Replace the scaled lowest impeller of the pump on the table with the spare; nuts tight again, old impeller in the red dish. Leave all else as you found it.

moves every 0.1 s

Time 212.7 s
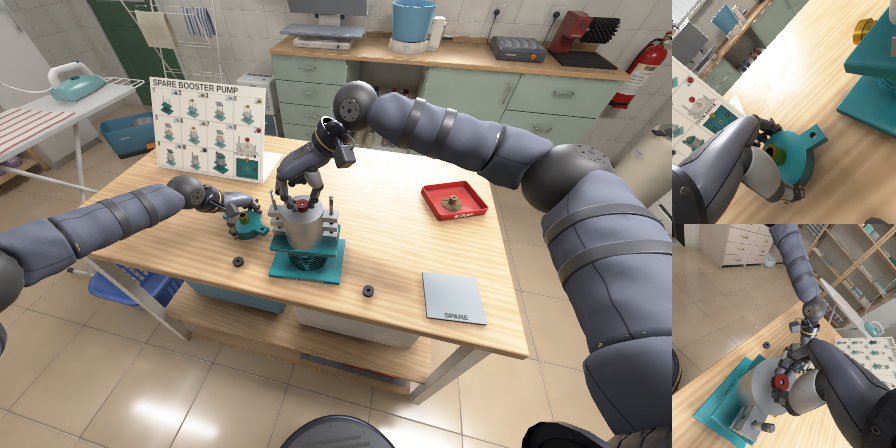C547 R481595351501600500400501510018t515529624i524561625m506563625r491540559l479540554e576556320 L435641378500600500454500411083t515500624i521403625m504402625r488406622l472407608e388570289 E494548

R500500500500544501500r500501497l500501498
R500500500500543500500
R500500501500543500500e497490501
R500500501500545500500i497486494r499501499l500501499
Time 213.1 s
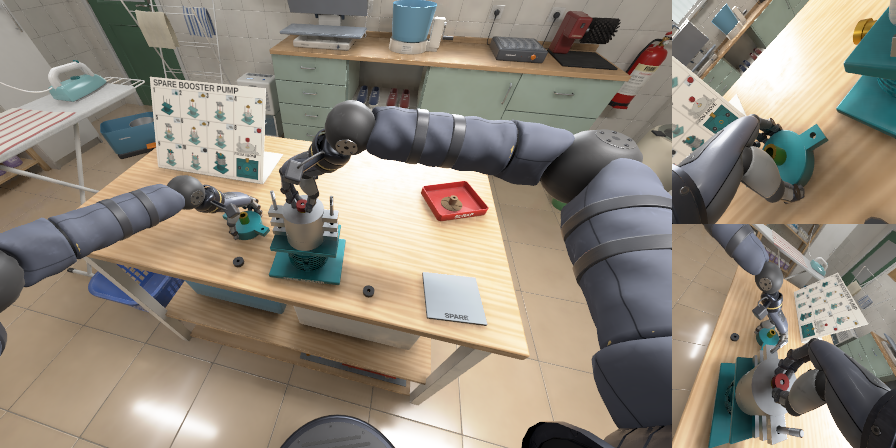C547 R481596351500600500426500568018t515530624i524561625m506563625r491541557l479540552e580551320 L435642378500600500454500411083t515500624i521403625m504402625r488406622l472407608e389570289 E494548

R500500500500548500500
R500500500500550500500
R501499500500550500500r500501499l500501499e462491507
R501499500500551500500
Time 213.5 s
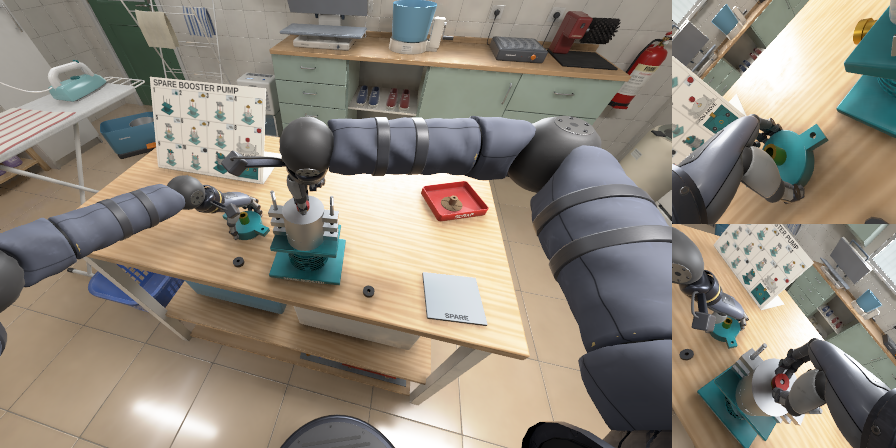C547 R481596351499600500491500600018t515530624i524561625m506564625r490542556l478542551e568548322 L435641378500600500454500411083t515500624i521403625m504402625r488406622l472407608e389570289 E494548

R501499500499551500500e452497504
R501499500499547500500e456490501
R502499499500530499500e471487499
hold
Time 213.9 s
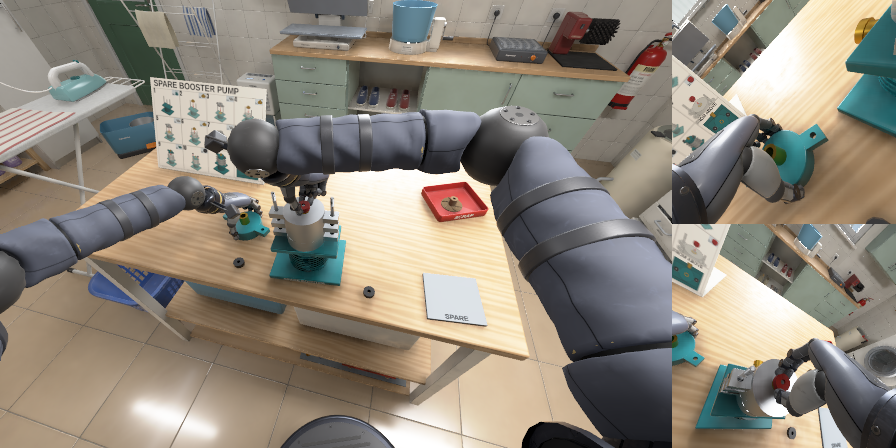C547 R481596351499600500544500590017t511530623i524560625m506565625r490542556l478542551e552545323 L435642378500600500454500411083t515500624i521403625m504402625r488406622l472407608e389570289 E494548

Rt508528489i498487496m499483493r500501500
hold
Rt506522493i498490497m500487495 L501498499t499478500i500512501m501506500
Rt501508498i498497498m500496498e501494499 L501491499t500467498i500518501m501509500r500504500
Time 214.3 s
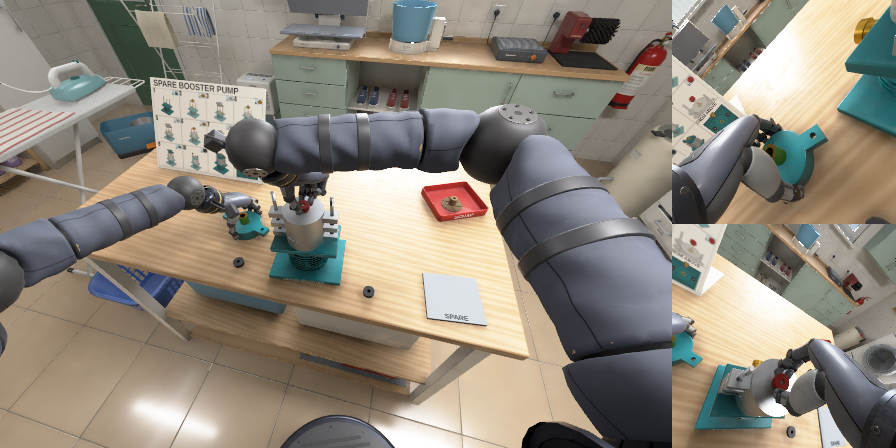C547 R481596351500600500545500589018t512530624i525560625m506564625r490543556l478542551e551545323 L435642378500600499454499411082t514500624i521403625m504402625r488406622l472407608e389570289 E494548

Rt499499500i499501499m500501500r500499500 L501481500500499500500t501465497i500519501m501510500
Rt499499500i499503500m500503500e501492499 L502466500501497500500t502464497i499520501m500511500
R502498499t500497500i500503500m500503500 L503454499501496500500r501505500
R501491498t500497499i500504500m500504500e500491499 L504448497500496500500
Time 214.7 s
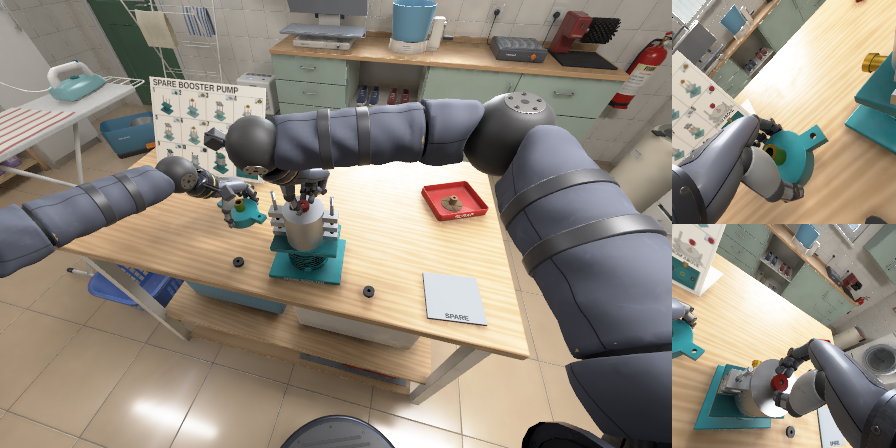C547 R482595351500600500545500589025t511526624i524564625m506568625r490542556l478542551e551541322 L435626378500600500458500409082t514499624i521404625m504402625r487406622l472407608e386564288 E494548

R502483498t502493500i500509500m500506500r500499504l500498503e502487498 L506446496500495500500
R508472494500498500500t503494500i499510500l500499503e510474495 L508446496500495500500
R516465488500496500500t503496501i499506501r500499507l501498506e521468493 L510447494499495500500
R527465481500495500500l500499504e532465490 L514447492500495500500
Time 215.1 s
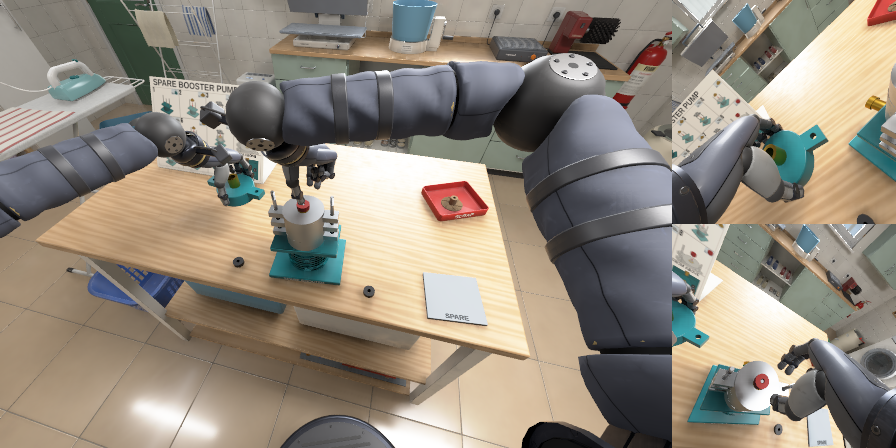C547 R486583347500600500542500591038t514520624i524574625m506573625r490540562l478540556e555531320 L439604375500600500465500406081t514499624i521404625m504402625r488406622l472407608e385554287 E494548

R537473475500494500500i500499500r500500504l500500503e540469487 L518448490500495500500
R542488473500494500500l500500502e545483488 L523452487500495500500
R542503473499495500500r500500502e545497490 L527455485500495500500
R538518475499495500500 L531460483499495501500
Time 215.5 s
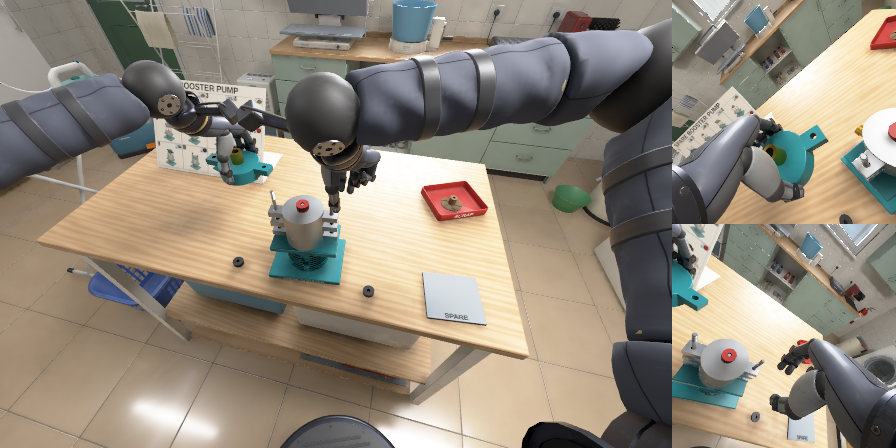C547 R503579336499600501534500594038t514520624i524572625m506573625r490540565l478540558e573523316 L449583370500600500473500404081t515499624i521404625m504402625r488406622l472407608e385544288 E494548

R534531477499495500500l500500501 L535465481499495500500
R527541481499495500500 L540473478500495500500
R521546485499494499500r500500501 L543481476500495500500e518480510
R516549489500494499500l501499501 L545491475500495500500
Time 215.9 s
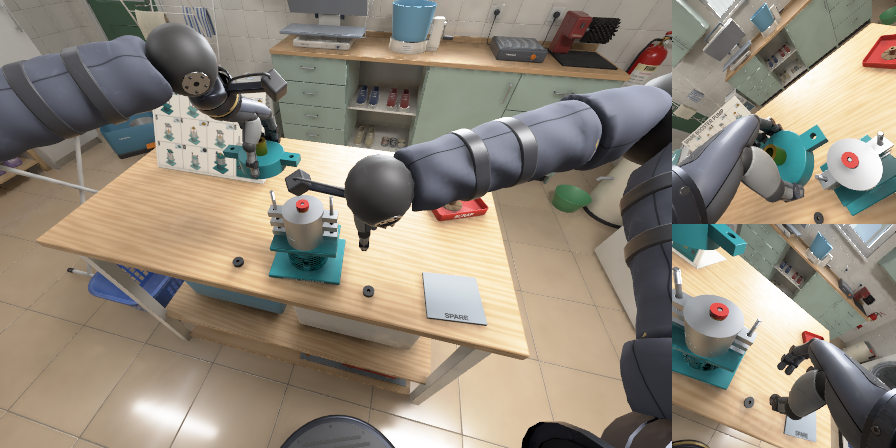C547 R514597329500600500526500597038t514520624i524572625m506573625r490540566l478540559e586532314 L466573360501600500480500402081t515499624i521404625m504402625r488406622l472407608e392535292 E494548

R512551492500495500500e510527502 L544499475500495500500
R509553494500495500500e506527503 L539508478500496500500
R506552495500495500500e505534503 L531513482499497500500
R504550496500495500500 L518516489499498500500
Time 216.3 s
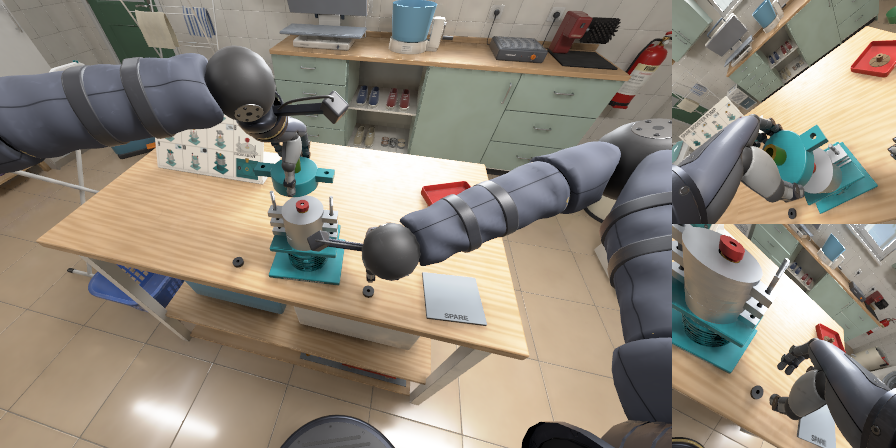C547 R518618326500600500519500598038t514520624i524572625m506573625r490540566l479539560e589546315 L481577352500600500486500401081t515499624i521404625m504402625r488406622l472407608e401532297 E494548

R502545498500495500500 L507515495t503465497i498520501
R500534499500496500500 L501508499
R500523499501498500500 L499502499
R500511499
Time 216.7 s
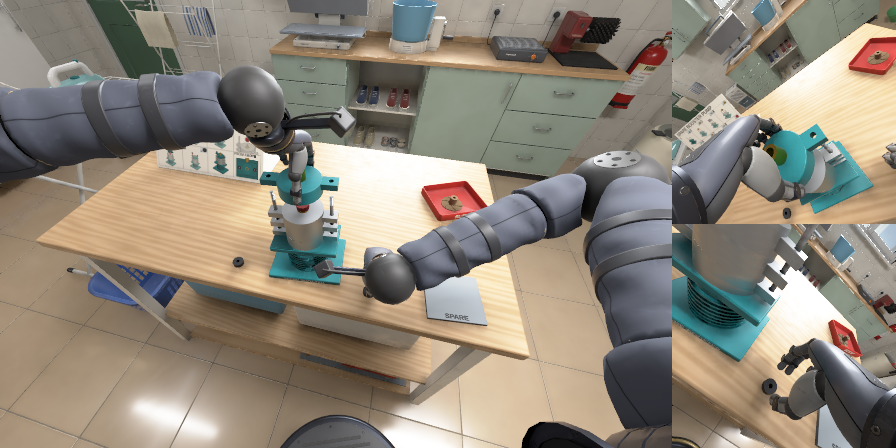C547 R519634326500600500513500599038t514520624i524572625m506573625r490540566l479539560e589556315 L483581351500600499486500401081t516499624i521404625m504402625r488407622l472407608e403534298 E494548

hold
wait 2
Lt500465497r501505500
hold
L500499500
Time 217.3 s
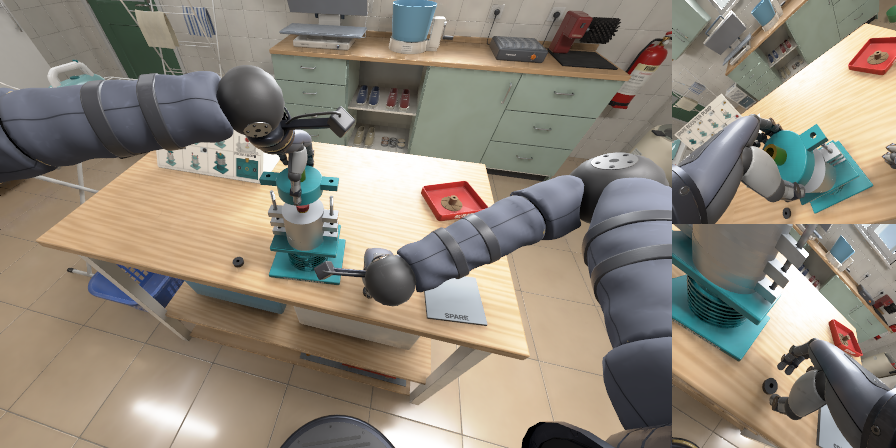C547 R519634326500600500513500599038t514520624i524572625m506573625r490540566l479539560e589557315 L483581351500600499486500401081t516499624i521404625m504402625r488407622l472407608e402534298 E494548

L500504499500499500500
L500510498
L500511498500500501500
L500510499
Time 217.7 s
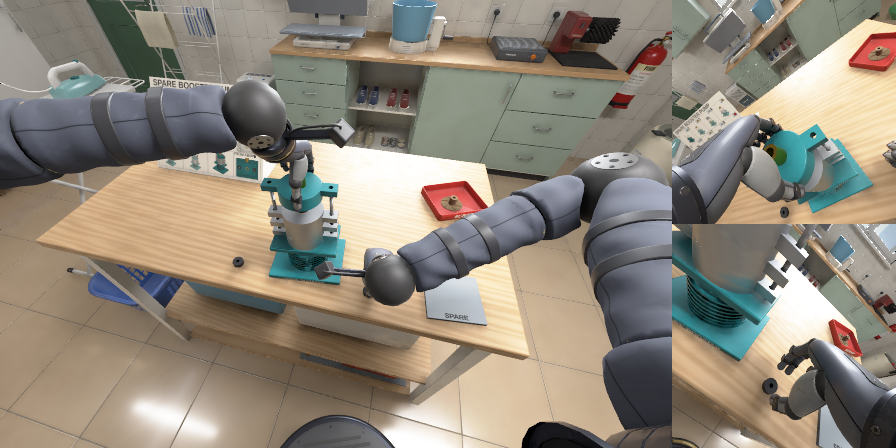C547 R519634326500600500513500599038t514520624i524572625m506573625r490540566l479539560e589557315 L483585350500600499487499401081t516499624i521404625m504402625r488407622l472407608e402536299 E494548

L500507499
L500505499t499465496
L500504500
L500504500
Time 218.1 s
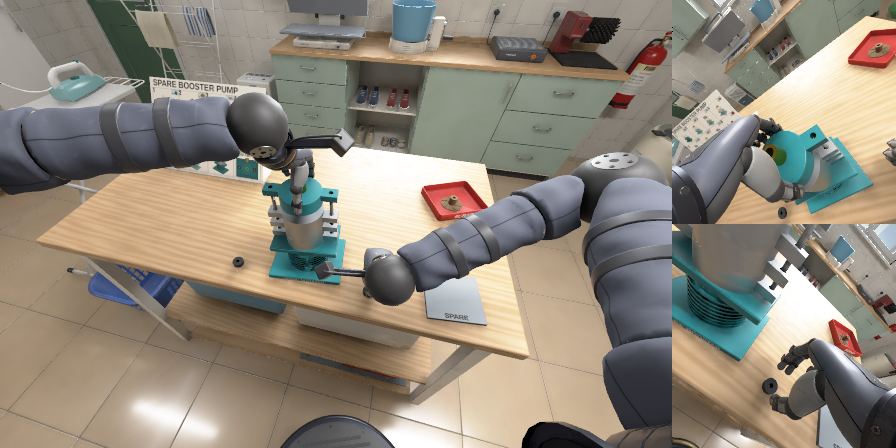C547 R519634326500600500513500599038t514520624i524572625m506573625r490540566l479539560e589557316 L483588350500600499487499401081t515499624i521404625m504402625r488407622l472407608e402538299 E494548

hold
L500500499
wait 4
L500498499
hold
hold
hold
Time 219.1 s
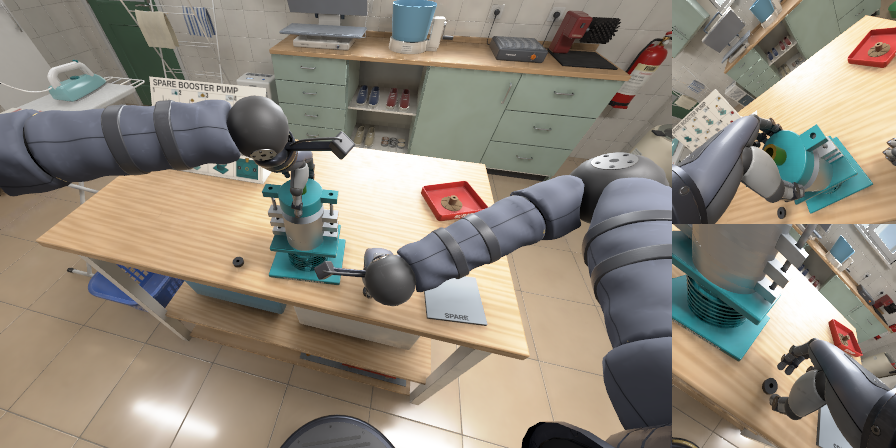C547 R519634326500600500513500599038t514520624i524572625m506573625r490540566l479539560e589557316 L483589350500600499487499401081t515499624i521404625m504402625r487407622l472407608e402538299 E494548

R500504500 L500503499t499470498i499517501m501509500
R501510500 L500508499t498473498i499515501
R501515499e499506501 L500511499t498476499i499514501m501508500r502505501
R500517500t501504500i500497500m500496500 L500510500t498483500i499510501m500506500r501503501
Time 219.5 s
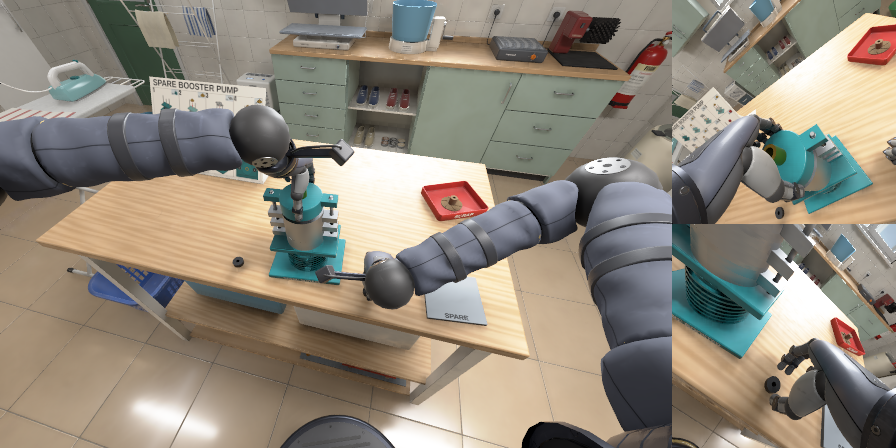C547 R519638326500600500513500599038t514520624i524572625m506573625r490540566l479539560e589559316 L482592350500600499487499401082t515499624i521403625m504402625r488406622l472407608e402540300 E494548

R500515499500499500500t501505500i500496500m500495500 L500505499500499500500t500494500i500504500m500502500r500501500
R500511499i500496500m500495500 L500501499t501500500i500499500m500499500r500499500l500499500
Rt500504500i500496500m500495500 Lt501502500i500498500m500498500r500498500l500498499
R500501500t500504500i500496500m500495500 L500499499500501500500t500503500i500497500m500497500r500497500l500497499
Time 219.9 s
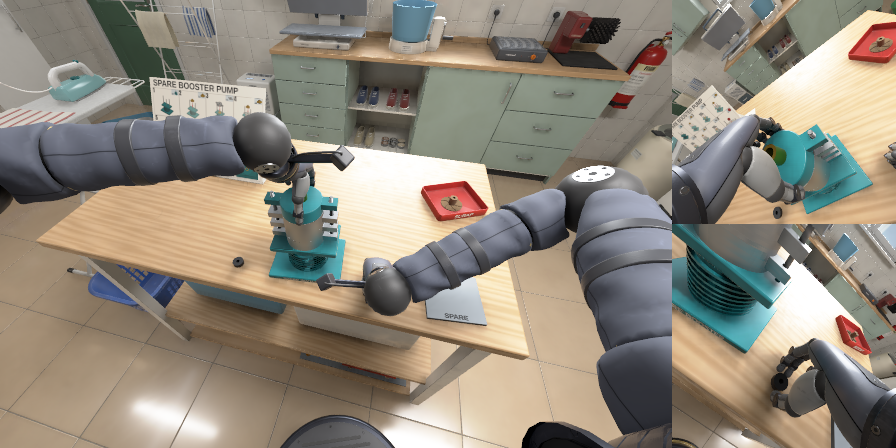C547 R519643326500600500513500599028t515525624i524568625m506567625r490540566l479539560e588562316 L483594350500600499488499401086t515502624i521401625m504400625r487405622l472407608e402541300 E494548

R500500500t500504500i500496500m500495500 Lt500503500i500496500m500496500r500496500l500495498
Rt500504500i500496500m500495500 L500499500t500512498i500494499m500494500r500489500l500493497
Rt500499500i500496500m500500499 L500494500t500510499i500495499r500491500l500492496
Rt500502499i500499500m500499499 L500486500t500507499i500497500l500493496e500490498
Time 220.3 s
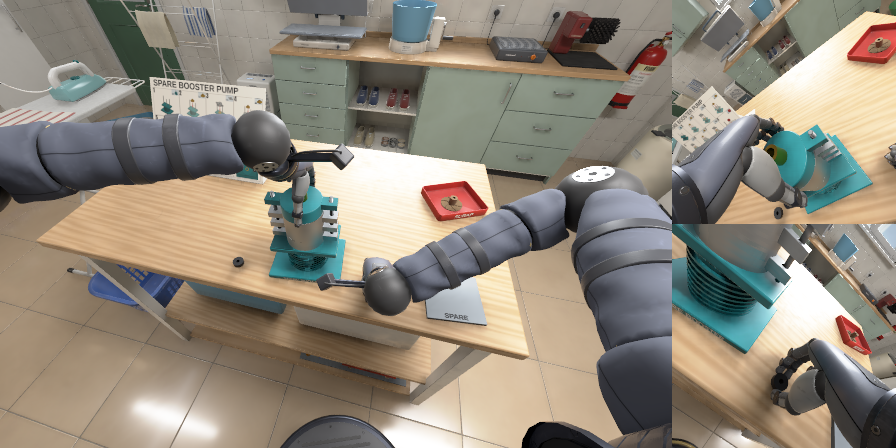C547 R519643326500600500513500599022t515527625i524564625m506564626r490540566l479539560e588562316 L483593350500600499487499401096t515511623i521395624m504394625r487395622l472400605e402540300 E494548

Rt500508498i500498499m500496498r500500499l500500499 L500477500t500501500e500485497
Rt501515496i499496498m500493498r500500497l500500497 L500471500e501484497
Rt501512497m500494498l501500497 L500474500
Ri499496499r500500497 L500481500
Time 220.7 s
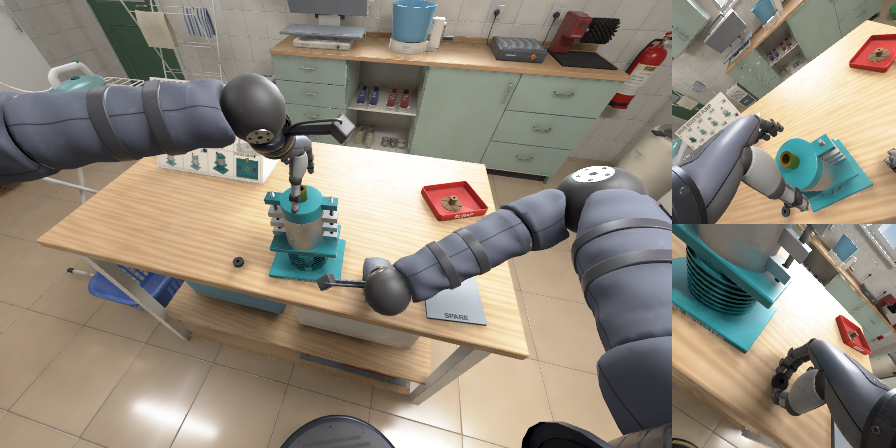C547 R519643326500600500513500599020t515529624i524564625m506564625r490540564l479539557e588562316 L482582350500600499487499401096t515512623i521394624m504393625r487394622l473398604e403534299 E494548

Rr500500497l501501497 L500490500
hold
Rr500500497
Rr499500497l500500498
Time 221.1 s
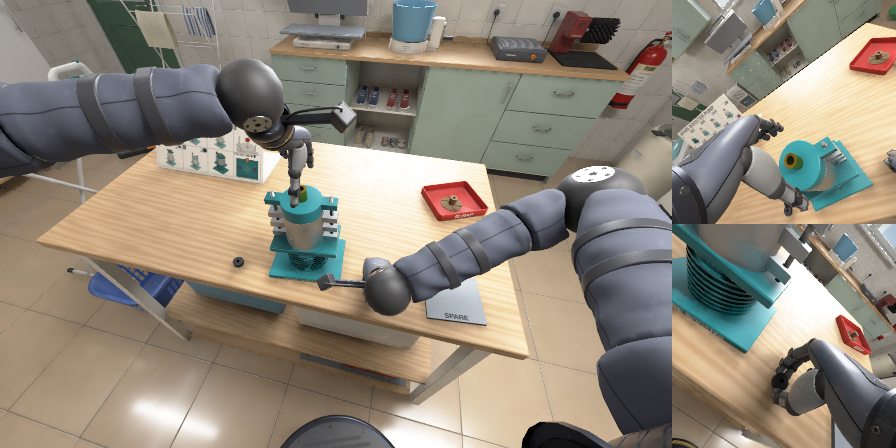C547 R519643326500600500513500599020t515529624i524564625m506564625r491540561l479540554e588562316 L483580350500600499487499401096t515512623i521394624m504393625r487394622l473398604e403533298 E494548

hold
Rr500501497l500500498
hold
hold
Rr499501499l500501499
hold
hold
Rr500501499l500501499
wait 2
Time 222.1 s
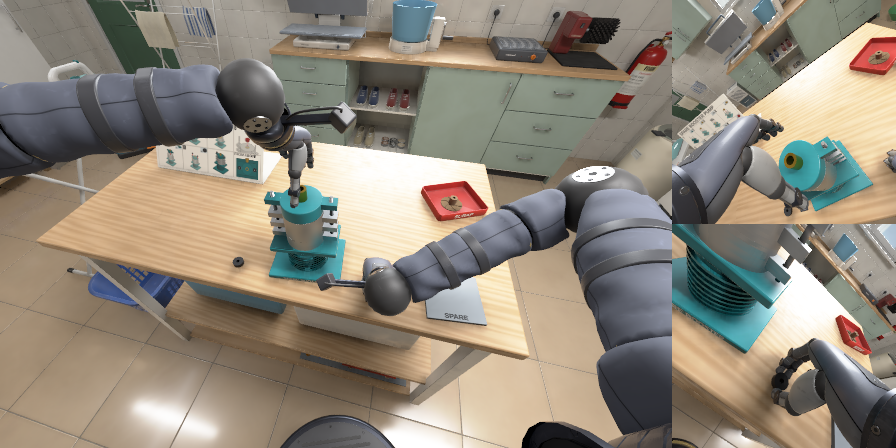C547 R519643326500600500513500599020t515529624i524564625m506564625r490542556l478542551e588562316 L483580350500600499487499401096t515512623i521394624m504393625r487394622l472397603e403533298 E494548

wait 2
Li501500500m501500500r500518501l500505502
Li502500500m502500500r501551487l503533505
Li502500500r502562462l506558488
Lr502545446l506556460
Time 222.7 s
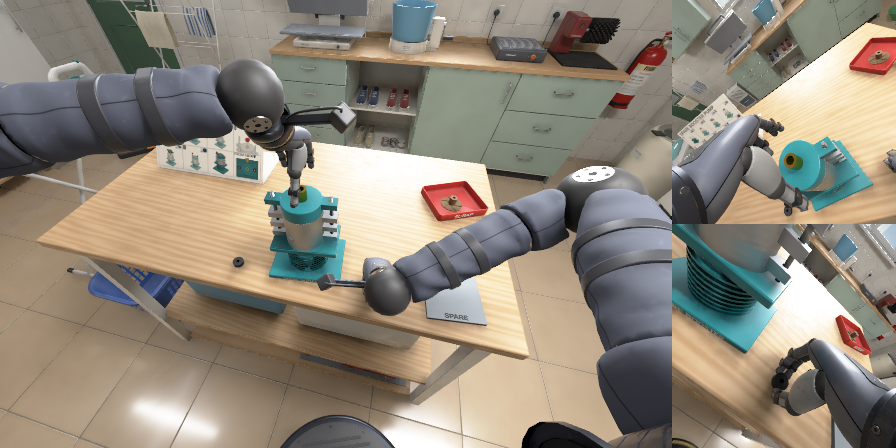C547 R519643326500600500513500599020t515529624i524564625m506564625r490542556l478542551e588562316 L482580350500600499487499401096t515512623i523394624m506393625r488443609l475431608e403533298 E494548

Lm501500500r502518461l503530452
Ll500505470
hold
Lr500499495l501499496
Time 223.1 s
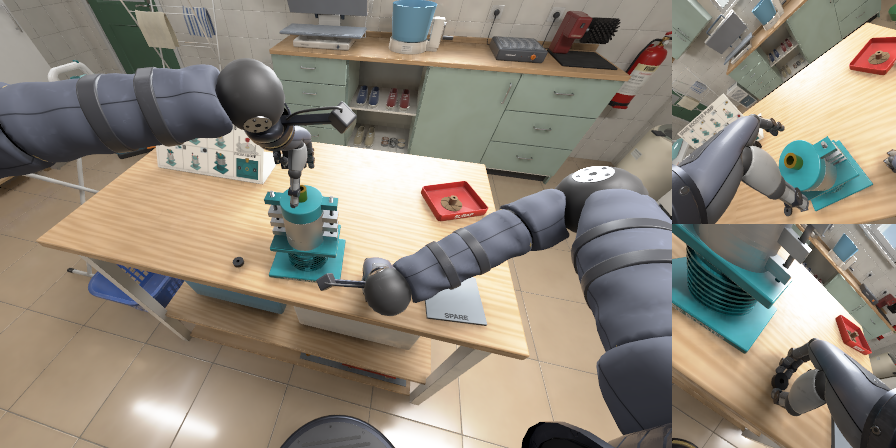C547 R519643326500600500513500599020t515529624i524564625m506564625r490542556l478542551e588562316 L482580350500600499487499401096t515512623i523394624m506394625r490461571l478461562e403533298 E494548

hold
R500497500 L497500501t500488501i500511501m500507500
R500489500500498500500 L490502504500501499500t500483501i500516501m500513500
R500477500500493500500 L480506508501503499500t500484501i500514501m500513500
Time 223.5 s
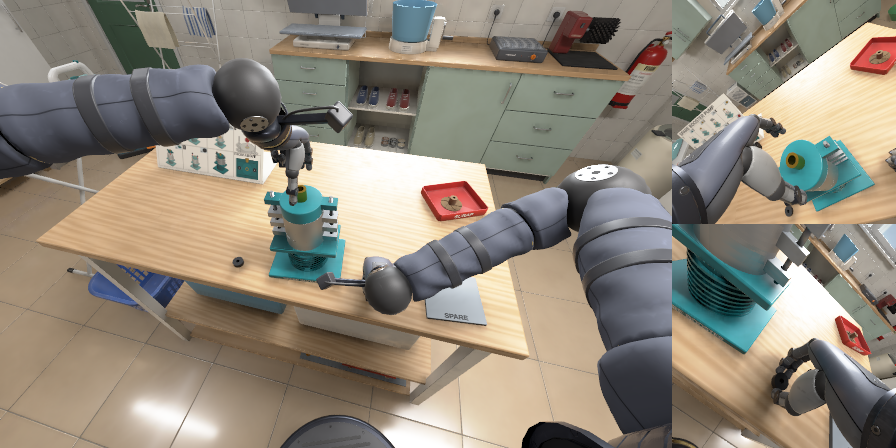C547 R519641326500600500511500599020t515529624i524564625m506564625r490542556l478542551e588561316 L481580351500600499487499401085t515502624i523404625m506400625r490460566l479461559e401534298 E494548

R499464500500486500500e518469494 L467512510501505500500t500487500i500512500m500512500
R498455501500479500500e523460488 L457518509500506500500t500486500i500512500m500512500
R497449502500475500500e527457482 L453523505500507500500t500487500i500511500m500512500
R496446503500474500500r500501500 L453528500500507500500t500489500i500512500m500512500
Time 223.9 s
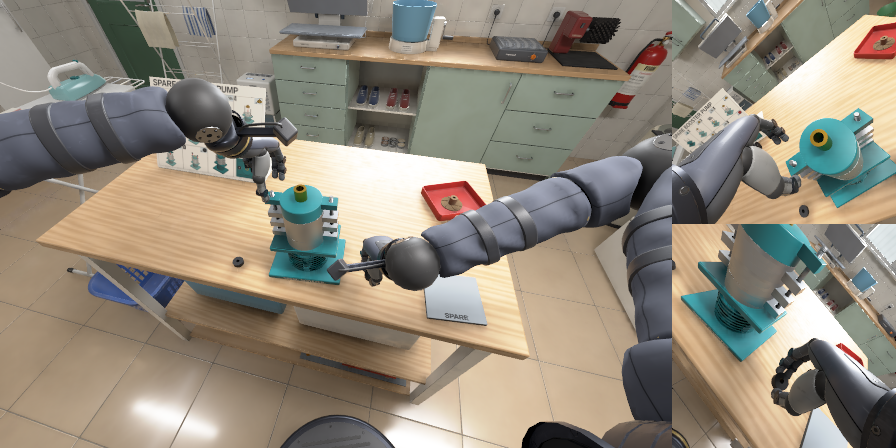C547 R518622327500600500483500599020t515529624i524564625m506564625r490542556l478542551e598545310 L464587355500600500478500402053t515486624i523419625m506416625r490460566l479461559e388541290 E494548

R496445504499474500500 L456532495500507500500t500497500i500505500m500511500
R494446506499473500500t501512498i499495499m500493498 L459536492500507500500t500498500i500505500m500505500
R492447509500473500500t501513496i499494498e514470478 L464540491500507500500t500498500m500504500e477517471
R489449513500473500500t501515496i499493498m499492497e507473483 L468543490500507500500i500503500m500501500e481516474
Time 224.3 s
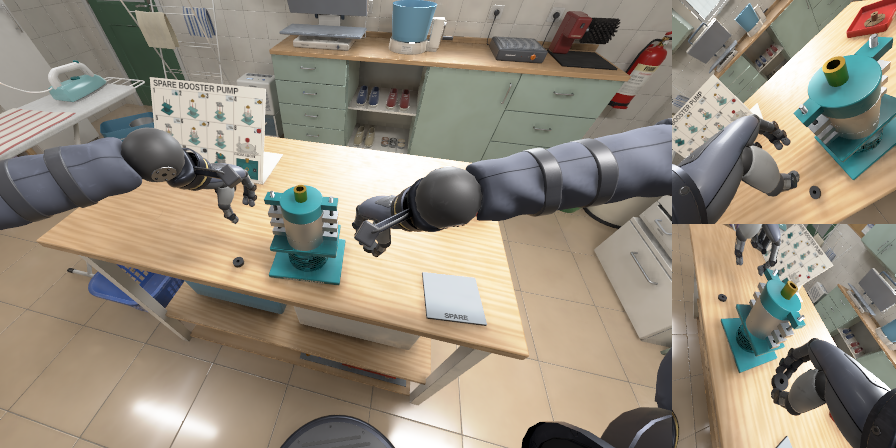C547 R516599329500600500446500584020t515529624i523564625m507564626r490543556l478542551e607531300 L446603352500600500468500405040t515481624i523427626m506425625r490460566l479461559e376549278 E494548

R484451517500473500500e499479492 L473547489500507500500t499500500i500501500e485518478
R480455521500474500500 L479549490500507500500t500497500i500502500m500502500e490518484
R475465526500475500500 L485549493500506500500t500499500i500499500m500501500
R473478529499476501500 L491544496500505500500
